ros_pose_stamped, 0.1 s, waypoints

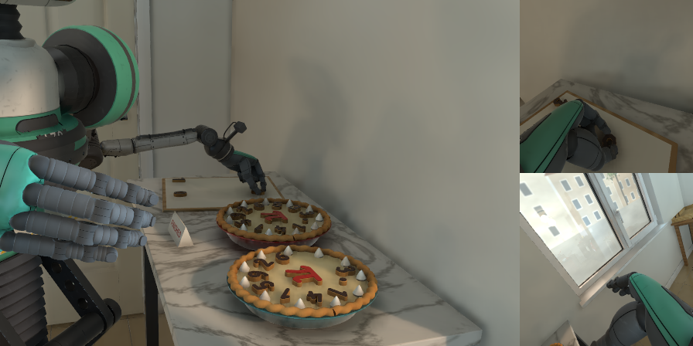R 420 -284 327, 35 85 -39, 93 -35 7, 96, tips 15 -12 123, 21 106 124, 4 106 125, -13 107 122, -28 104 102. L 199 710 26, 53 -8 -84, -15 -99 0, 7, tips 16 -31 125, 16 -64 125, 7 -44 68, -10 -41 60, -21 -40 55. Base. Camera 704 -654 473, -34 90 -27, 93 36 3
right_pose: {position: {x: 0.4197, y: -0.2842, z: 0.3268}, orientation: {x: -0.675, y: -0.489, z: -0.471, w: 0.289}}
right_gripper: {position: 0.0960}
right_thumb: {thumb_x: 0.0149, thumb_y: -0.0120, thumb_z: 0.1231}
right_index: {index_x: 0.0211, index_y: 0.1056, index_z: 0.1242}
right_middle: {middle_x: 0.0039, middle_y: 0.1063, middle_z: 0.1253}
right_ring: {ring_x: -0.0125, ring_y: 0.1067, ring_z: 0.1216}
right_little: {little_x: -0.0281, little_y: 0.1044, little_z: 0.1022}
left_pose: {position: {x: 0.1992, y: 0.7099, z: 0.0263}, orientation: {x: 0.958, y: -0.070, z: 0.278, w: 0.023}}
left_gripper: {position: 0.0072}
left_thumb: {thumb_x: 0.0157, thumb_y: -0.0313, thumb_z: 0.1245}
left_index: {index_x: 0.0157, index_y: -0.0636, index_z: 0.1252}
left_middle: {middle_x: 0.0066, middle_y: -0.0435, middle_z: 0.0680}
left_ring: {ring_x: -0.0099, ring_y: -0.0413, ring_z: 0.0604}
left_little: {little_x: -0.0214, little_y: -0.0402, little_z: 0.0547}
base: {forward: 0.0000, left: 0.0000, turn_left: 0.000}

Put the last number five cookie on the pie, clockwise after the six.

right_pose: {position: {x: 0.4203, y: -0.2849, z: 0.3264}, orientation: {x: -0.675, y: -0.489, z: -0.471, w: 0.289}}
left_pose: {position: {x: 0.2154, y: 0.6952, z: 0.0828}, orientation: {x: 0.958, y: -0.071, z: 0.278, w: 0.022}}
left_gripper: {position: 0.0000}
left_thumb: {thumb_x: 0.0157, thumb_y: -0.0367, thumb_z: 0.1230}
left_index: {index_x: 0.0162, index_y: -0.0584, index_z: 0.1241}
left_middle: {middle_x: 0.0065, middle_y: -0.0435, middle_z: 0.0679}
left_ring: {ring_x: -0.0101, ring_y: -0.0406, ring_z: 0.0605}
left_little: {little_x: -0.0211, little_y: -0.0397, little_z: 0.0549}
base: {forward: -0.0005, left: -0.0001, turn_left: 0.000}
